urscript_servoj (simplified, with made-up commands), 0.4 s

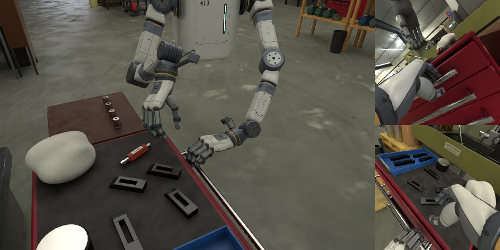R joints 20 25 -14 116 3 -97 73, 492 -226 214, 26 23 -94, 64 -77 -1, 42, tips 15 18 124, 21 75 125, 4 75 125, -13 76 122, -27 78 109. L joints 47 3 -102 37 22 40 35, 446 -148 43, 19 -65 -74, -19 71 -67, 29, tips 16 -25 124, 22 -69 125, 4 -69 125, -12 -70 121, -27 -70 109. Torso joints 639. Camera 1109 -291 626, -83 15 -54, 19 98 -2
right: servoj([0.3509, 0.4348, -0.2477, 2.0238, 0.0571, -1.6923, 1.2750])
right: rq_move(143)
right: set_thumb([0.015, 0.018, 0.124])
right: set_index([0.021, 0.075, 0.125])
right: set_middle([0.004, 0.075, 0.125])
right: set_ring([-0.013, 0.076, 0.122])
right: set_little([-0.027, 0.078, 0.109])
left: servoj([0.8274, 0.0574, -1.7759, 0.6432, 0.3809, 0.6896, 0.6047])
left: rq_move(179)
left: set_thumb([0.016, -0.025, 0.124])
left: set_index([0.022, -0.069, 0.125])
left: set_middle([0.004, -0.069, 0.125])
left: set_ring([-0.012, -0.070, 0.121])
left: set_little([-0.027, -0.070, 0.109])
set_torso([0.639])

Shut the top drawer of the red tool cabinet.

right: servoj([0.3495, 0.4350, -0.2475, 2.0237, 0.0570, -1.6912, 1.2752])
right: rq_move(144)
right: set_ring([-0.013, 0.075, 0.122])
left: servoj([0.8920, 0.2733, -1.7910, 0.9909, 0.4555, 0.5738, 0.5313])
left: rq_move(175)
left: set_thumb([0.015, -0.022, 0.124])
left: set_index([0.021, -0.071, 0.125])
left: set_middle([0.004, -0.071, 0.125])
left: set_ring([-0.013, -0.071, 0.122])
left: set_little([-0.028, -0.074, 0.109])
